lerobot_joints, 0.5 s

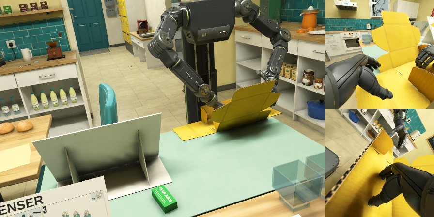R joints 75 34 -135 93 42 -1 15, 407 -104 15, 10 -1 -99, 12 99 1, 63, tips 10 1 105, 16 79 105, 3 74 105, -11 80 102, -23 79 90. L joints 8 54 -57 105 -19 -9 109, 401 134 64, 8 -66 -75, -98 6 -16, 71, tips 12 2 104, 18 -81 106, 4 -82 105, -11 -82 102, -24 -82 89. Torso joints 803. Base. Camera 1531 -678 636, -90 21 -39, 28 95 -11
{"right_j1.pos": 75.0, "right_j2.pos": 33.7, "right_j3.pos": -135.4, "right_j4.pos": 92.9, "right_j5.pos": 42.4, "right_j6.pos": -1.4, "right_j7.pos": 14.8, "right_grip.pos": 78, "right_thumb_x.pos": 10.4, "right_thumb_y.pos": 1.0, "right_thumb_z.pos": 105.1, "right_index_x.pos": 16.1, "right_index_y.pos": 78.6, "right_index_z.pos": 105.5, "right_middle_x.pos": 3.4, "right_middle_y.pos": 73.9, "right_middle_z.pos": 105.1, "right_ring_x.pos": -10.8, "right_ring_y.pos": 79.7, "right_ring_z.pos": 102.3, "right_little_x.pos": -23.2, "right_little_y.pos": 79.4, "right_little_z.pos": 90.1, "left_j1.pos": 8.3, "left_j2.pos": 54.2, "left_j3.pos": -57.3, "left_j4.pos": 104.8, "left_j5.pos": -18.8, "left_j6.pos": -8.8, "left_j7.pos": 108.8, "left_grip.pos": 88, "left_thumb_x.pos": 12.5, "left_thumb_y.pos": 2.4, "left_thumb_z.pos": 104.4, "left_index_x.pos": 17.6, "left_index_y.pos": -80.9, "left_index_z.pos": 105.5, "left_middle_x.pos": 3.7, "left_middle_y.pos": -81.6, "left_middle_z.pos": 105.5, "left_ring_x.pos": -10.6, "left_ring_y.pos": -81.6, "left_ring_z.pos": 101.8, "left_little_x.pos": -23.8, "left_little_y.pos": -82.0, "left_little_z.pos": 88.9, "t1.pos": 802.9, "forward.pos": 0.0, "left.pos": 0.0, "turn_left.pos": 0.0}

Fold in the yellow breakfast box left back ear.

{"right_j1.pos": 73.7, "right_j2.pos": 33.1, "right_j3.pos": -135.5, "right_j4.pos": 91.0, "right_j5.pos": 42.3, "right_j6.pos": -0.4, "right_j7.pos": 14.6, "right_grip.pos": 78, "right_thumb_x.pos": 12.5, "right_thumb_y.pos": 2.3, "right_thumb_z.pos": 104.9, "right_index_x.pos": 17.2, "right_index_y.pos": 77.7, "right_index_z.pos": 105.3, "right_middle_x.pos": 3.4, "right_middle_y.pos": 78.0, "right_middle_z.pos": 105.1, "right_ring_x.pos": -10.8, "right_ring_y.pos": 79.8, "right_ring_z.pos": 102.3, "right_little_x.pos": -23.4, "right_little_y.pos": 80.8, "right_little_z.pos": 90.0, "left_j1.pos": 24.5, "left_j2.pos": 29.8, "left_j3.pos": -52.1, "left_j4.pos": 50.0, "left_j5.pos": -8.2, "left_j6.pos": 38.9, "left_j7.pos": 116.1, "left_grip.pos": 88, "left_thumb_x.pos": 12.5, "left_thumb_y.pos": 1.8, "left_thumb_z.pos": 104.4, "left_index_x.pos": 17.6, "left_index_y.pos": -80.4, "left_index_z.pos": 105.5, "left_middle_x.pos": 3.7, "left_middle_y.pos": -81.2, "left_middle_z.pos": 105.5, "left_ring_x.pos": -10.6, "left_ring_y.pos": -81.2, "left_ring_z.pos": 101.8, "left_little_x.pos": -23.8, "left_little_y.pos": -81.7, "left_little_z.pos": 89.3, "t1.pos": 801.5, "forward.pos": 0.1, "left.pos": 0.1, "turn_left.pos": 0.0}
